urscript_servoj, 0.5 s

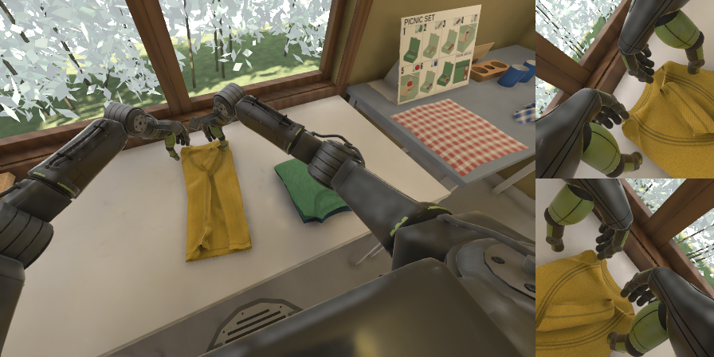R joints 62 10 -51 59 41 -66 13, 658 -49 49, -2 -1 -100, 92 40 -2, 54, tips 15 12 124, 21 81 125, 4 82 125, -13 82 122, -28 84 109. L joints 71 18 -71 58 64 -54 8, 665 69 50, 0 -1 -100, -86 51 -1, 51, tips 15 -14 124, 21 -80 125, 4 -80 125, -13 -80 122, -27 -82 110. Torso joints 345. Base. Head -20 52. Camera 95 -25 546, 58 -21 -79, -34 -94 0
servoj([1.0869, 0.1758, -0.8975, 1.0353, 0.7207, -1.1463, 0.2237]) # right
rq_move(112) # right
set_thumb([0.015, 0.012, 0.124]) # right
set_index([0.021, 0.081, 0.125]) # right
set_middle([0.004, 0.082, 0.125]) # right
set_ring([-0.013, 0.082, 0.122]) # right
set_little([-0.028, 0.084, 0.109]) # right
servoj([1.2405, 0.3102, -1.2377, 1.0063, 1.1129, -0.9344, 0.1354]) # left
rq_move(119) # left
set_thumb([0.015, -0.014, 0.124]) # left
set_index([0.021, -0.080, 0.125]) # left
set_middle([0.004, -0.080, 0.125]) # left
set_ring([-0.013, -0.080, 0.122]) # left
set_little([-0.027, -0.082, 0.110]) # left
set_torso([0.345])
set_base([0.000, 0.000, 0.0000])
set_head([-0.3479, 0.9090])

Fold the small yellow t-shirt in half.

servoj([1.1306, 0.1191, -0.8845, 0.8603, 0.7329, -1.0759, 0.1598]) # right
rq_move(111) # right
servoj([1.2636, 0.1957, -1.2111, 0.7709, 1.1647, -0.8945, -0.0088]) # left
rq_move(118) # left
set_thumb([0.015, -0.013, 0.124]) # left
set_base([0.000, 0.000, -0.0003])
